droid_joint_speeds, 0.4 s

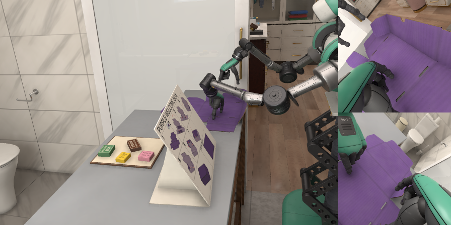R joints 48 23 -26 106 32 -99 20, 545 -133 119, -8 -2 -100, 97 24 -8, 55, tips 15 -1 125, 15 94 126, 6 43 75, -10 40 66, -22 39 60. L joints 65 16 -45 60 79 -86 -75, 573 58 18, 7 1 -100, 21 98 2, 55, tips 15 1 124, 15 -94 125, 6 -44 74, -10 -40 67, -21 -39 60. Torso joints 243. Base. Camera 299 1531 645, 32 -87 -38, -95 -31 -8

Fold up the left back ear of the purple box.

[0.00, 0.00, 0.00, 0.00, 0.00, 0.00, 0.00, 0.40, -0.001, -0.007, 0.000, 0.006, 0.010, 0.000, -0.003, 0.005, 0.035, 0.000, 0.000, 0.000, 0.000, 0.000, 0.000, 0.00, 0.00, 0.00, 0.00, 0.00, 0.00, 0.00, 0.59, 0.000, 0.000, 0.000, 0.000, 0.000, 0.000, 0.000, 0.000, 0.000, 0.000, 0.000, 0.000, 0.000, 0.000, 0.000, 0.000, 0.000, 0.000, 0.000]
